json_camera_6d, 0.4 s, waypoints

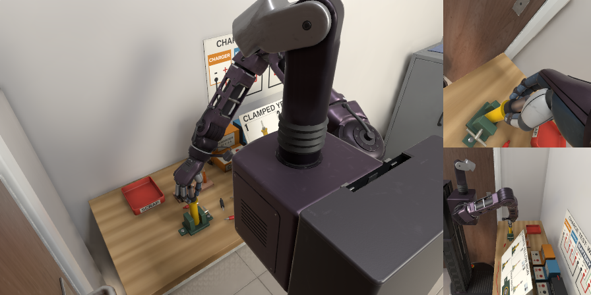R -85 138 803, 5 81 58, -76 41 -51, 20, tips 12 22 104, 20 54 105, 5 55 105, -8 34 48, -18 34 44. Base. Camera 697, -6 -81 -58
{"arm": {"position": [-0.085, 0.138, 0.803], "rotation": [0.653, 0.410, -0.637, -0.755, 0.413, -0.509], "gripper": 0.020, "thumb": [0.012, 0.022, 0.104], "index": [0.020, 0.054, 0.105], "middle": [0.005, 0.055, 0.105], "ring": [-0.008, 0.034, 0.048], "little": [-0.018, 0.034, 0.044]}, "base": [0.000, 0.000, 0.000]}

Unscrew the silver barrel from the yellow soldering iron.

{"arm": {"position": [-0.086, 0.137, 0.805], "rotation": [0.998, -0.056, -0.011, 0.024, 0.576, -0.817], "gripper": 0.004, "thumb": [0.013, 0.044, 0.097], "index": [0.019, 0.047, 0.103], "middle": [0.005, 0.045, 0.101], "ring": [-0.009, 0.035, 0.047], "little": [-0.018, 0.034, 0.043]}, "base": [0.000, 0.000, 0.000]}
